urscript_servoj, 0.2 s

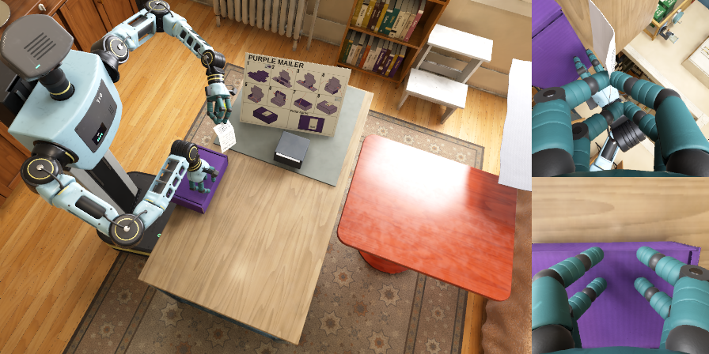R joints 69 24 -86 105 -122 90 0, 433 -28 879, 23 -4 -97, -17 -99 0, 32, tips 18 -24 131, 19 24 131, -19 23 131, -19 -23 131. L joints 36 77 -43 118 -56 41 -17, 451 163 1026, 32 -83 -45, 69 -12 71, 0, tips 19 -4 126, 19 -15 128, -19 -2 128, -19 8 129. Torso joints 692. Base. Camera 702 -524 2094, -4 43 -90, 98 20 5
servoj([1.2125, 0.4202, -1.4966, 1.8339, -2.1314, 1.5771, -0.0052]) # right
rq_move(183) # right
set_thumb([0.018, -0.024, 0.131]) # right
set_index([0.019, 0.024, 0.131]) # right
set_middle([-0.019, 0.023, 0.131]) # right
set_ring([-0.019, -0.023, 0.131]) # right
servoj([0.6276, 1.3453, -0.7474, 2.0675, -0.9732, 0.7242, -0.2928]) # left
rq_move(255) # left
set_thumb([0.019, -0.004, 0.126]) # left
set_index([0.019, -0.015, 0.128]) # left
set_middle([-0.019, -0.002, 0.128]) # left
set_ring([-0.019, 0.008, 0.129]) # left
set_torso([0.692])
set_base([0.000, 0.000, 0.0000])

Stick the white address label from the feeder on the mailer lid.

servoj([1.2097, 0.4187, -1.5027, 1.8299, -2.1377, 1.5743, -0.0056]) # right
set_middle([-0.019, 0.024, 0.131]) # right
set_ring([-0.019, -0.025, 0.132]) # right
servoj([0.6294, 1.3444, -0.7471, 2.0666, -0.9736, 0.7262, -0.2910]) # left
set_thumb([0.019, -0.019, 0.117]) # left
set_index([0.019, 0.010, 0.115]) # left
set_middle([-0.019, 0.026, 0.108]) # left
set_ring([-0.019, -0.022, 0.110]) # left
set_base([0.000, 0.000, 0.0001])
